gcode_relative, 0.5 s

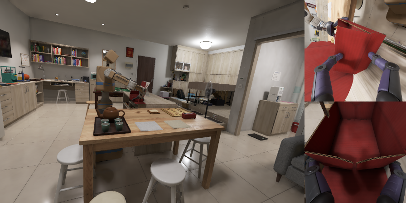R 449 -93 21, 2 82 -57, 100 -3 -1, 126, tips 0 -88 136, 0 85 138. L 435 138 104, 10 -80 -59, -29 54 -79, 65, tips 0 42 146, 0 -40 146. Base. Camera -91 -1855 386, 39 90 -19, 92 -38 9

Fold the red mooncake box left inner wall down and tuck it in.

T1 M100 (thumb) 0.0 -2.4 -0.9
T1 M100 (index) 0.0 2.8 -0.8
T2 G91 G1 X12.8 Y-14.1 Z-11.0 A13.8 B-5.1 C-13.9 S67.9
T2 M100 (index) 0.0 -1.2 0.7
